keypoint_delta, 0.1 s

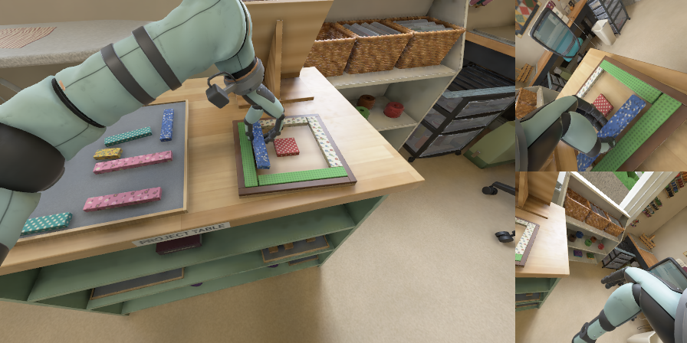R 333 107 81, -10 99 -1, 56 7 82, 81, tips 13 -10 103, 18 89 104, 3 90 105. L 4 266 315, -23 97 5, -96 -22 -15, 20, tips 12 -23 104, 18 -55 105, 3 -55 105. Base. Camera 1092, 0 77 64, 100 0 0

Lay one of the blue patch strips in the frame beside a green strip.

R500500500501500500501500500 L501503500514503502485496497t501489498i500506498m500504499 B500500500
